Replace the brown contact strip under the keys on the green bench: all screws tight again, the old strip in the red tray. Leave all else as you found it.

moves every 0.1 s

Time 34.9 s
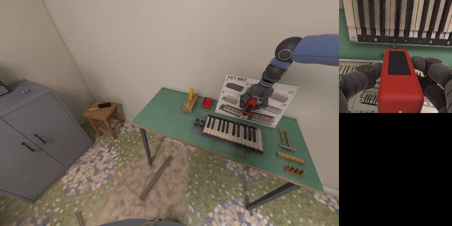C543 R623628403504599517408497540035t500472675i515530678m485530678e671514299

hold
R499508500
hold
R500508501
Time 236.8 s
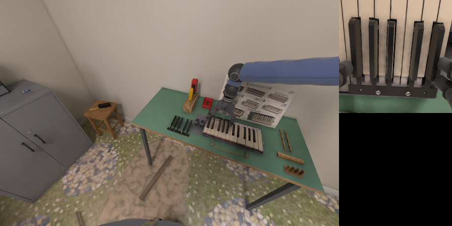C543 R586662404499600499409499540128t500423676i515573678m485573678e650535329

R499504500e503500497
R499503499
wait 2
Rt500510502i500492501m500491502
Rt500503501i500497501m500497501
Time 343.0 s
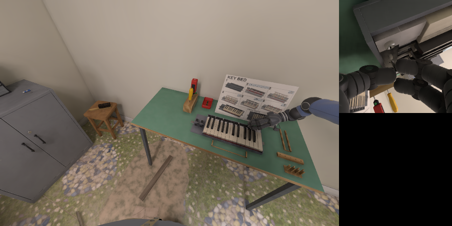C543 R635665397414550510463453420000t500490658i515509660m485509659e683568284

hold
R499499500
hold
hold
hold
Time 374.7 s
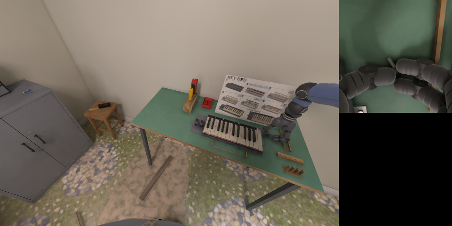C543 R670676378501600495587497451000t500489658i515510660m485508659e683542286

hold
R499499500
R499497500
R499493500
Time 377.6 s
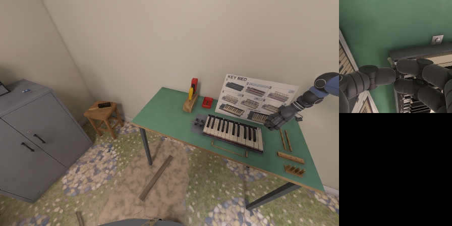C543 R657659391454589505451479416000t500489658i515510660m485508659e686551281

R486500508501508516500
R486501508501508515500
R485501508501508515500i500498499
R483501507501507516500
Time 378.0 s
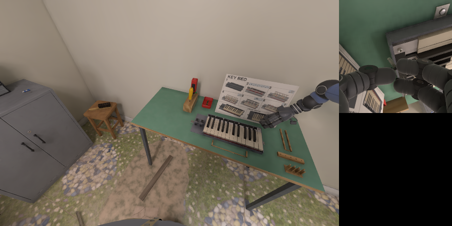C543 R651659395436576511447467422000t500489658i515510660m485508659e686558279

R482501506501505515500
R480501506501503514500
R480502504501500512500
R481503502501498509500
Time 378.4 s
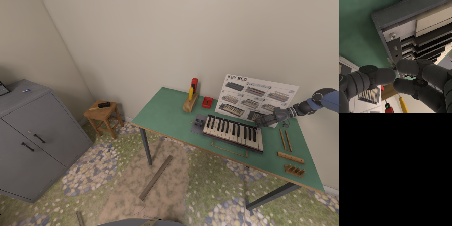C543 R642659398422561514452457424000t500489658i515510660m485508659e686566279

R483502502502497507500
R484502501502497506500
R484502500501497506500
R485502500501496505500
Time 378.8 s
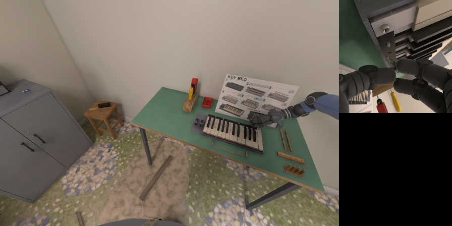C543 R635660398416553512460454421000t500489658i515510660m485508659e684569282

R489504499501497503500
R494505498500499502500
R497503498
hold
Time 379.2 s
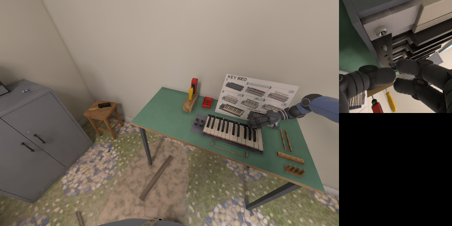C543 R632661397414550510464453420000t500489658i515510660m485508659e683571284

R499500500
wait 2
R499500500
hold
R499501501
R500501501
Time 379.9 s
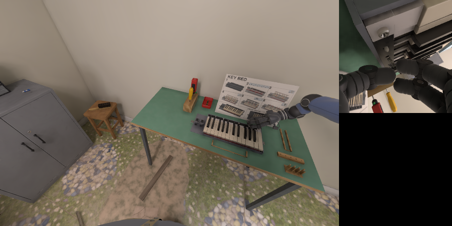C543 R632662398414550510464453420000t500489658i515510660m485508659e683571284

hold
R499500500
hold
R498501500
R499501500
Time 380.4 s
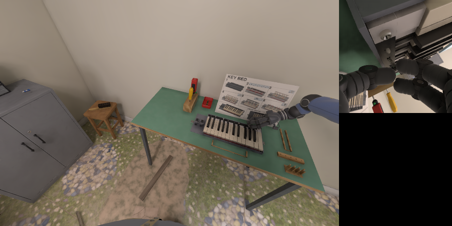C543 R633663398414550510463453420000t500489658i515510660m485508659e683571284

R499501499
R499501499
R499501500
R499501500
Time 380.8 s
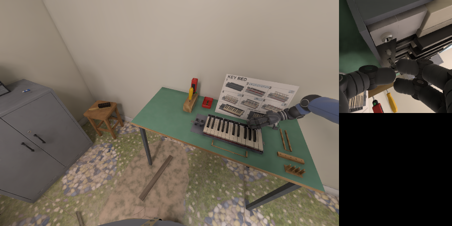C543 R633663398414550510463453420000t500489658i515510660m485508659e683572285

hold
hold
hold
R499499500
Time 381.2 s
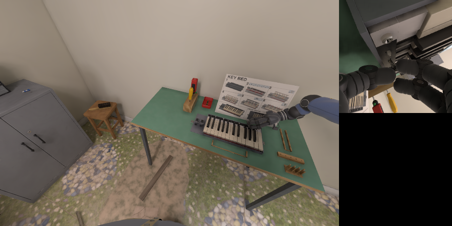C543 R633663398414550510463453420000t500489658i515510660m485508659e683572285

R498498500
R497498500e499496501
R497499500e499497502
hold
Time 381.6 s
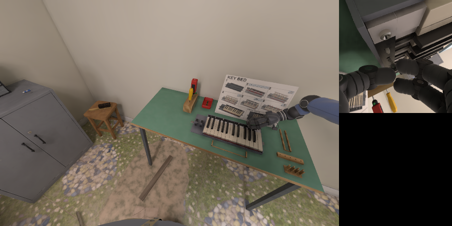C543 R632664398414550510464453420000t500489659i515510660m485508659e683571285

hold
hold
hold
R499500501
hold
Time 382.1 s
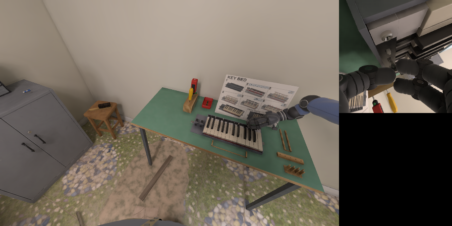C543 R632664398414550510463453420000t500489659i515510660m485508659e683572285

R499501500
hold
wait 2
R499500500
hold
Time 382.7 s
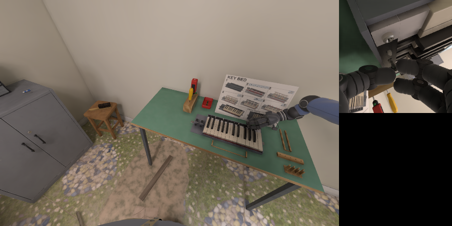C543 R632664398414550510463453420000t500489659i515510660m485508659e683572285

hold
R499500499500500501500
hold
R499500499500500502500
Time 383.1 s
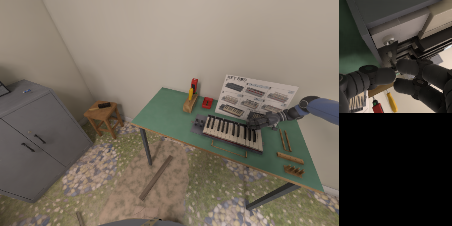C543 R633664398414549510464452420000t500489659i515510660m485508659e683572285

R499500500500501503500
R499500500500501503500
R500500500500500503500
R500500500500500503500
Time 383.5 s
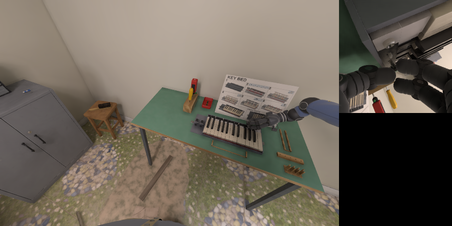C543 R633664398411545510466451420000t500489659i515510660m485508659e682574285

R499500500500500503500
R499500499500500503500
R499500499500500503500
R500500500
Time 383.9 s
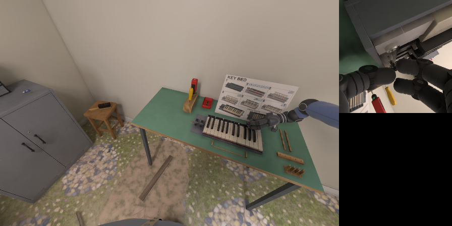C543 R633664398409541510468449420000t500489659i515510660m485508659e682575286

hold
hold
hold
R499500499500500501500
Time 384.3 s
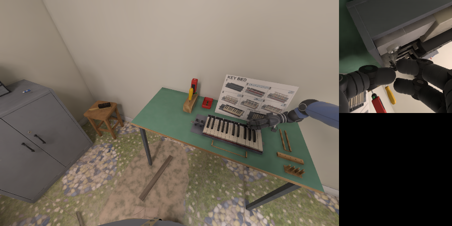C543 R633665398409541510468449420000t500489659i515510660m485508659e682575286

R499500499500501502500
R499500500500501503500
R499500500500500503500
R499500500500500503500
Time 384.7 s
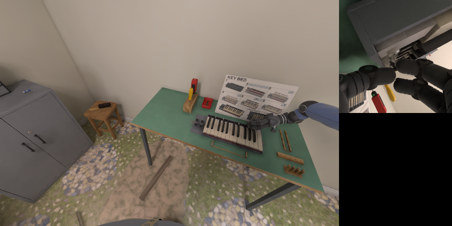C543 R633664398408537511470448420000t500489659i515510660m485508659e681577286

R499500500500500503500
R499501499499500503500
R499501499499500502500
R499501500500500501500
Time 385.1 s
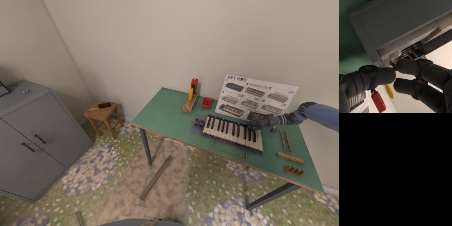C543 R633664398406534511472446421000t500489658i515510660m485508659e681578287

R499501499500500501500
R498501499
hold
hold
